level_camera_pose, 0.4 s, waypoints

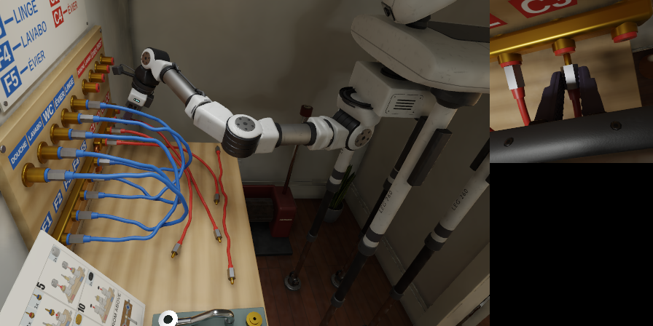R -322 542 902, -45 89 -7, -12 1 99, 18. Camera 709, 7 60 80, 99 -12 0
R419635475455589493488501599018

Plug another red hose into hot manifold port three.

R416636475455589493488501599000
